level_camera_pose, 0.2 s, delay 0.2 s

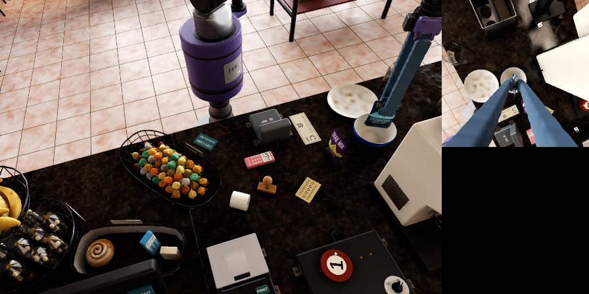R 485 747 689, -3 100 -8, -24 -9 -97, 13. Camera 1847, -7 80 59, 100 9 0
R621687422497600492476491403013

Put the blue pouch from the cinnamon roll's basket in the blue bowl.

R621697422497600491476491403009
